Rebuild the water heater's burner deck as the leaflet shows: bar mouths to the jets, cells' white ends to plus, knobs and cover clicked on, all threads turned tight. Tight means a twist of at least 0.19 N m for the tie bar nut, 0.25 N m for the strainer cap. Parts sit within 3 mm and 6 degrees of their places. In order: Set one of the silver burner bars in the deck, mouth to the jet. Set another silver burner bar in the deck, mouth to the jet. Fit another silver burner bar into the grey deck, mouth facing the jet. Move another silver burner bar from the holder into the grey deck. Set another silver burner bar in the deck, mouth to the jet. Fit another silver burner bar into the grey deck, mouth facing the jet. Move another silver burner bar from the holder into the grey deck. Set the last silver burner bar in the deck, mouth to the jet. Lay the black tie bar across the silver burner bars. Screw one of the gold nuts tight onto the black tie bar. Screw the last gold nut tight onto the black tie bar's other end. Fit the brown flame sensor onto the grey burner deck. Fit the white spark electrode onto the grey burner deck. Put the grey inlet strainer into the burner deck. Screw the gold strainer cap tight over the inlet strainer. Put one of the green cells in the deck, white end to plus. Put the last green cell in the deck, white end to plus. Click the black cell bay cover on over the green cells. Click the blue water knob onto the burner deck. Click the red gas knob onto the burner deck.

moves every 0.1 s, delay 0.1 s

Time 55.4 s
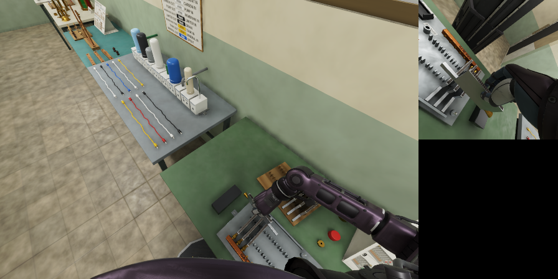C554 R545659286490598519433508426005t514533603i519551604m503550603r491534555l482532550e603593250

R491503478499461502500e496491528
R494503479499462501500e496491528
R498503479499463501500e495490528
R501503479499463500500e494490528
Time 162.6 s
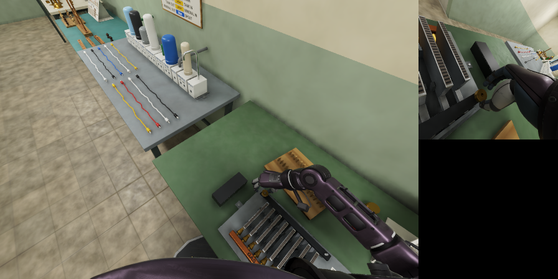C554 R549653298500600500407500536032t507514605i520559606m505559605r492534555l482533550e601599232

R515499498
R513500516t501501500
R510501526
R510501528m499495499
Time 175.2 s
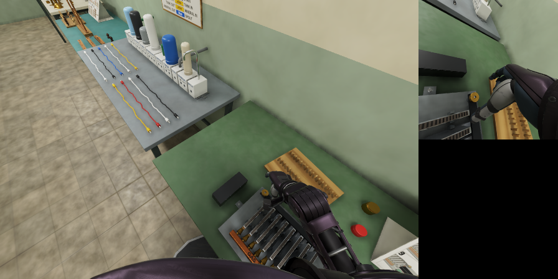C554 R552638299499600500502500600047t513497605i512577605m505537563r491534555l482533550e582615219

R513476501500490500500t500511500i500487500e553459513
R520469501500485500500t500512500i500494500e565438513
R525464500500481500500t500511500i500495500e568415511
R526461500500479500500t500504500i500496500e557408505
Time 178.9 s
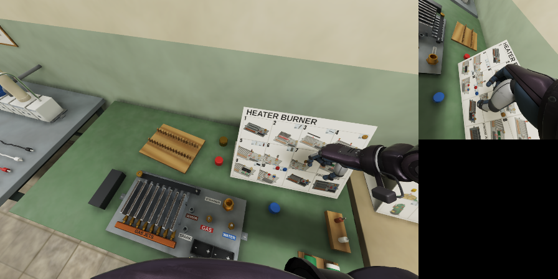C554 R575604299499600500444500583022t512515605i513563605m505537563r491534555l482533550e613571220

B498452440
B498459449
B499467460
B500479473
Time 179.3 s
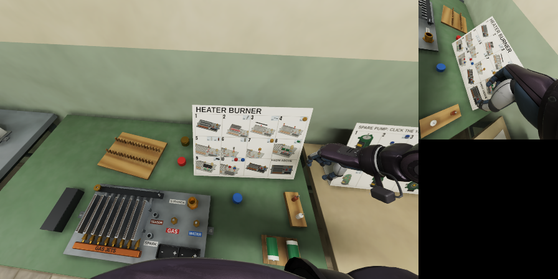C554 R574604299499600500444500583022t512515605i513563605m505537563r491534555l482533550e612571221

B500491488
hold
hold
hold
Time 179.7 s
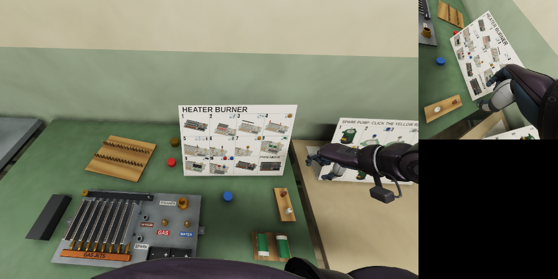C554 R574604299500600500443500582022t512515605i513563605m505537563r491534555l482533550e614571221

hold
hold
hold
hold
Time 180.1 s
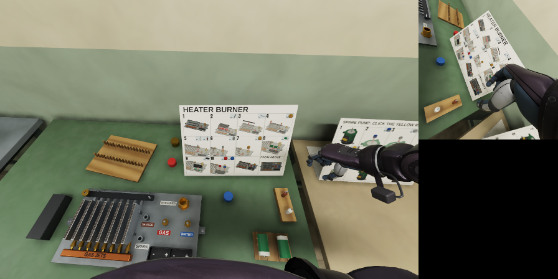C554 R575604299499600500444500583022t512515605i513563605m505537563r491534555l482533550e613571221

hold
R499503500e500504499
R500510500e500511499
R499518500e500519499
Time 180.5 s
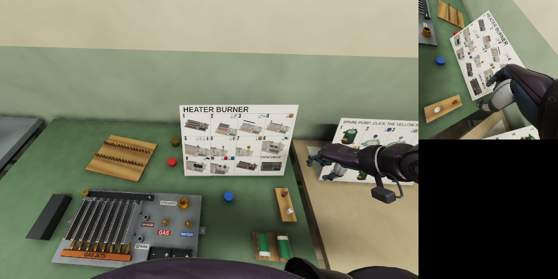C554 R575604299500600500444500583022t512515605i513563605m505537563r491534555l482533550e614571221

R499524501e499525500
R499530501e499526499
R499530501e499526498
R499525500e499524499
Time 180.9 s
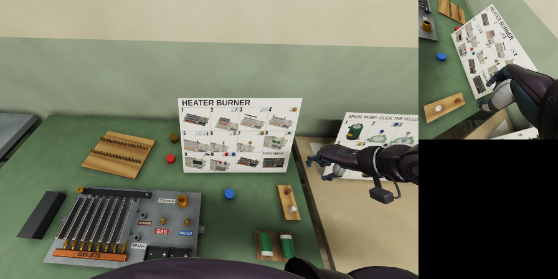C554 R575606299500600500444500583022t512515605i513563605m505537563r491534555l482533550e613572220

R498520500e500522499
R498521500e500523499
R499523500e500524499
R499523501e500525500
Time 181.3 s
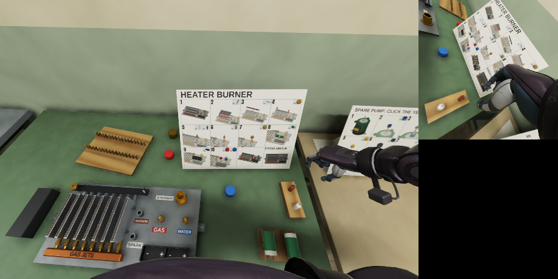C554 R575606299500600500444500583022t512515605i513563605m505537563r491534555l482533550e613572220

R499524501e500525500
R499523501e500525500
R499519500e500524500
R499511500e500517500
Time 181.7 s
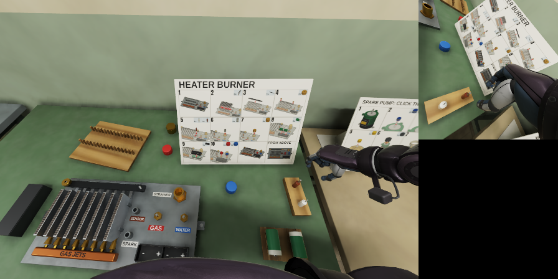C554 R575605299499600500444500583022t512515605i513563605m505537563r491534555l482533550e613572220

hold
hold
hold
hold
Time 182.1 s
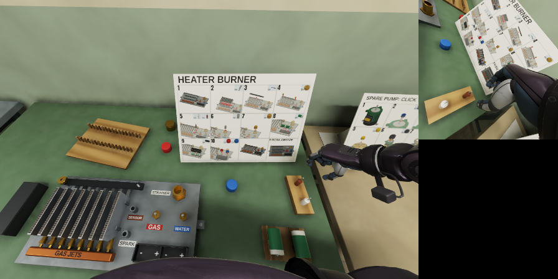C554 R575604299500600500444500583022t512515605i513563605m505537563r491534555l482533550e614571221

hold
R502500504500499502500
R506500508501497504500
R513500516502494507500
R519499522503492510500
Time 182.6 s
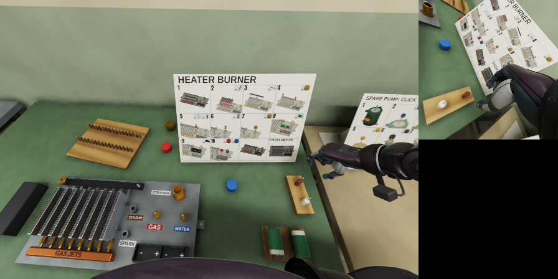C554 R577604301496600500442498581022t512515605i513563605m505537563r491534555l482533550e614571222

R523498527505492511500
R525497530509494510500
R525497531513496509500
R524498531515498507500e502495513
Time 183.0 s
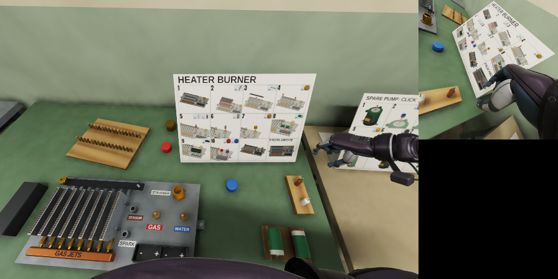C554 R585603311482598507435483574022t512515605i513563605m505537563r491534555l482533550e615568228

R521500532516500504500
R518504532517502502500
R513508534518503500500
R509512535518504499500
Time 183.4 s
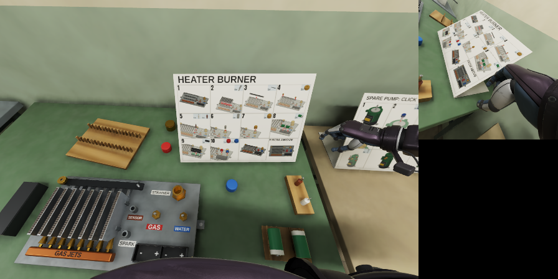C554 R593603324476593527437464569022t512515605i513563605m505537563r491534555l482533550e615568233

R505514540517504498500
R502516544516503497500
R500516548514501494500
R500515548512501491500
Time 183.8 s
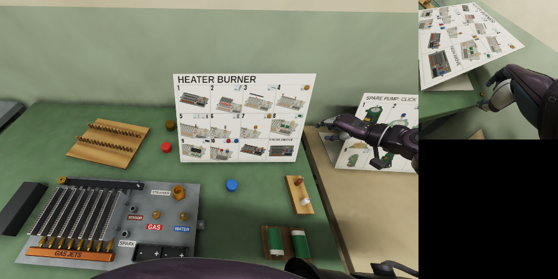C554 R596609340480586548438451562022t512515605i513563605m505537563r491534555l482533550e610584243

R500512546510500488500
R500510543509499486500
R498508538507497484500
R496508533505497483500
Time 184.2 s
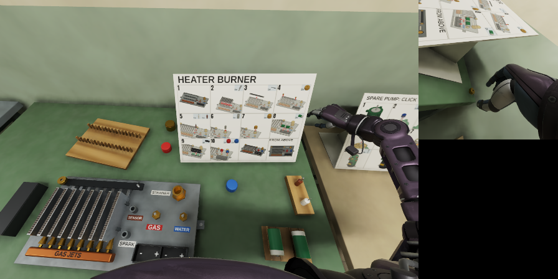C554 R597613358492581558431454555022t512515605i513563605m505537563r491534555l482533550e602590259

R493507526503495483500
R491508521501494483500
R489508517500493483500
R488509514499493484500
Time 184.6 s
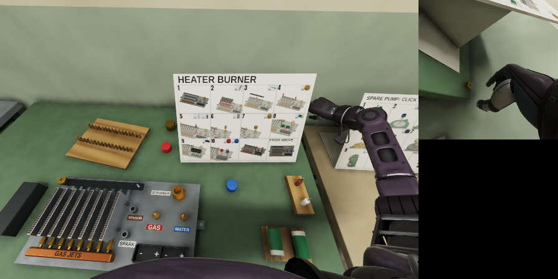C554 R596617368505579561418469548022t512515605i513563605m505537563r491534555l482533550e598589268

R486509511499493486500
R486510509499493487500
R485510506499493488500
R485510504498493489500
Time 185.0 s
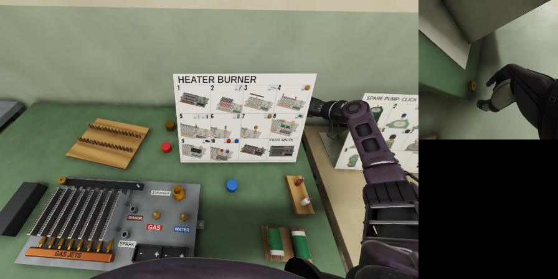C554 R591620372514578561410485540022t512515605i513563605m505537563r491534555l482533550e595589274

R485510502498493491500
R486509501498494492500
R489507501498496494500
R492504500499497496500
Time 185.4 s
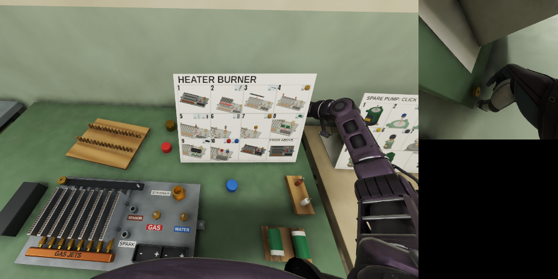C554 R586624373518578560405497532022t512515605i513563605m505537563r491534555l482533550e593589276

hold
R498500499
hold
hold
hold
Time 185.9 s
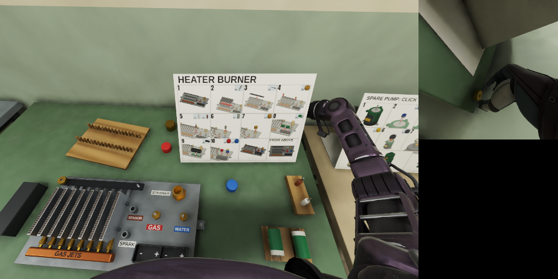C554 R585625374519578560405499531022t512515605i513563605m505537563r491534555l482533550e592589277

hold
R499498499
hold
hold
R499499499
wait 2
R499503501500499499500
R499507504
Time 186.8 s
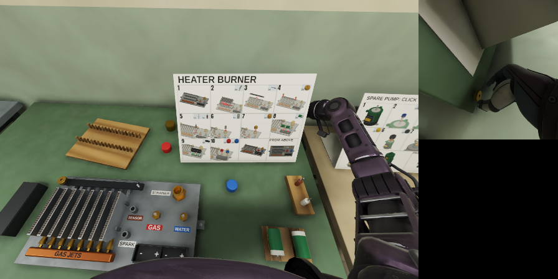C554 R585625374519578560405500530022t512515605i513563605m505537563r491534555l482533550e592589277

R500512508499499499500
R502513511499499500500
R501511509
R500507505
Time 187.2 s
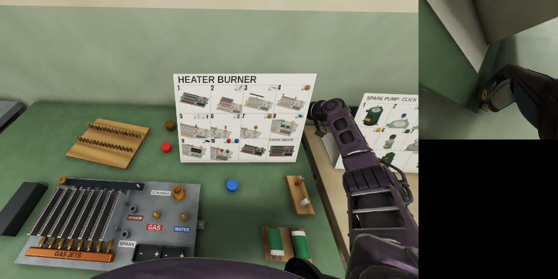C554 R586630377518578560404500529022t512515605i513563605m505537563r491534555l482533550e588588282

R500503501
hold
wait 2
Rt500506500i500495500
hold
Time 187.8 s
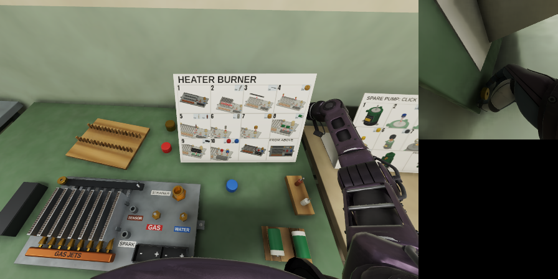C554 R586631378518578560404500529022t512516605i513563605m505537563r491534555l482533550e587588283

hold
Rt500505500i500495500
Rt500505500i500495500
Ri500495500
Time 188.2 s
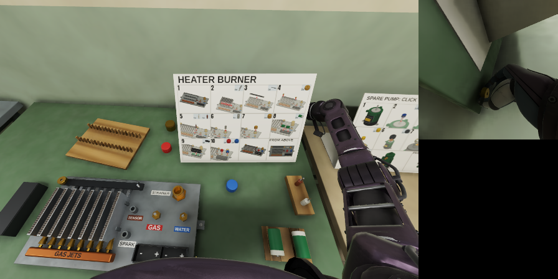C554 R586631378518578560404500529013t513522605i513558605m505537562r491534555l482533550e587588283

Rt500501500i500499500
Rt501506498i501494498m500500499r500500499
Rt501512496i501488496m500500497r500500497l501500498
Rt501515495i502485495
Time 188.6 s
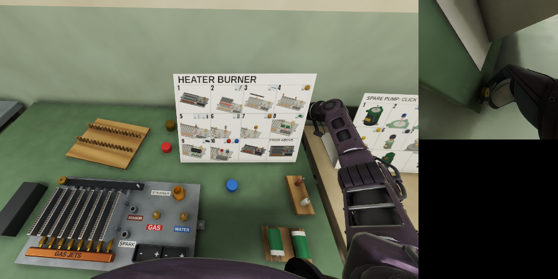C554 R586631378518578560404500529010t513523605i513556605m505537562r491534555l482533550e587589283

Rm500500497
Rm500500497r500500498l501500498
Rr500500498
Rm500500497r500500498l500500498
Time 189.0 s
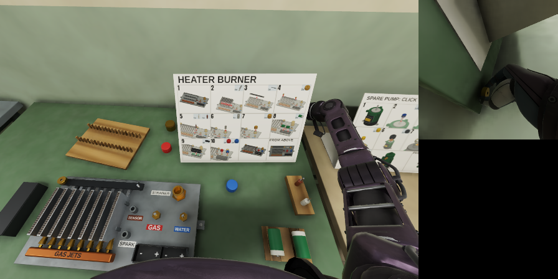C554 R586631378518578560404500529009t512525604i513555605m505537557r492534551l483533547e587589283

hold
Rm500500498r500500498l500500498
Rm500500498r500500498
hold
Rt502514496m500500498r500501498l500501498
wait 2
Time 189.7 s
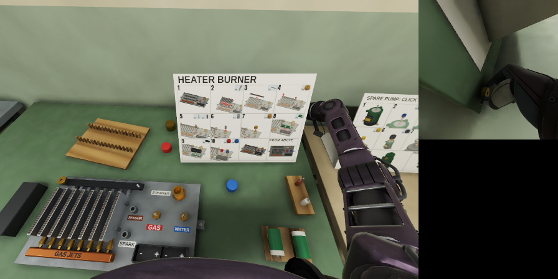C554 R586631378518578560404500529009t513524604i513555605m505537554r492534548l482534544e587589283

Rm500501499l501499502
Rl501500502
Rl501500502
Rl501499502
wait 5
R498493498
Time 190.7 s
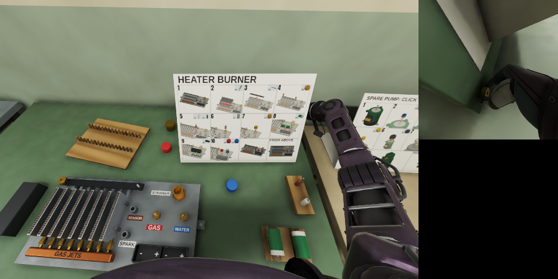C554 R586631378518578560404500529010t513524604i513555605m505538553r492534548l483532546e587589283

R499487496
R502483493501502501500e514496488
R506482491502505503500
R513483488503509505500
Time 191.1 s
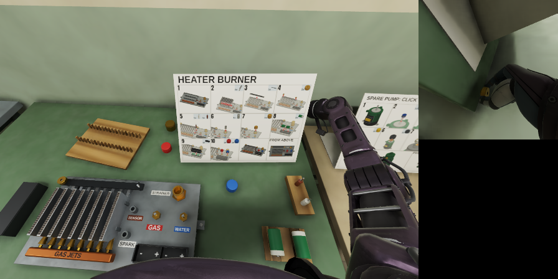C554 R587626376519578560405499532010t513524604i513555605m505538553r492534548l483532546e591587279

R519484486504512508500
R522486478506511510500
R521486469509507512500
R517487458511502511500
